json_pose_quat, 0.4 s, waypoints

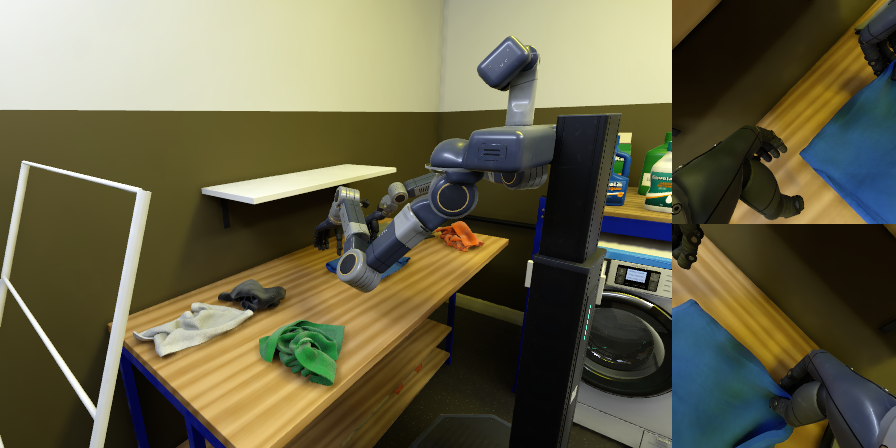R 623 -110 873, 0 0 -100, 96 28 0, 2, tips 20 35 125, 21 54 127, 3 50 126, -12 47 122, -28 49 109. L 582 140 911, -1 0 -100, -99 11 1, 64, tips 15 -7 125, 21 -86 125, 4 -86 126, -12 -86 121, -27 -89 109. Base. Camera -323 948 1354, 71 -65 -28, -68 -73 -3
{"right": {"position": [0.623, -0.110, 0.873], "rotation": [0.000, 0.602, 0.799, 0.001], "gripper": 0.002, "thumb": [0.020, 0.035, 0.125], "index": [0.021, 0.054, 0.127], "middle": [0.003, 0.050, 0.126], "ring": [-0.012, 0.047, 0.122], "little": [-0.028, 0.049, 0.109]}, "left": {"position": [0.582, 0.140, 0.911], "rotation": [0.004, 0.669, -0.744, -0.001], "gripper": 0.064, "thumb": [0.015, -0.007, 0.125], "index": [0.021, -0.086, 0.125], "middle": [0.004, -0.086, 0.126], "ring": [-0.012, -0.086, 0.121], "little": [-0.027, -0.089, 0.109]}, "base": [0.000, 0.000, 0.000]}

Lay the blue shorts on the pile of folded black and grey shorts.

{"right": {"position": [0.624, -0.111, 0.873], "rotation": [-0.001, 0.567, 0.823, 0.000], "gripper": 0.000, "thumb": [0.019, 0.067, 0.109], "index": [0.019, 0.031, 0.116], "middle": [0.004, 0.040, 0.120], "ring": [-0.012, 0.046, 0.122]}, "left": {"position": [0.613, 0.096, 0.877], "rotation": [0.041, 0.680, -0.731, -0.038], "middle": [0.004, -0.087, 0.126]}}
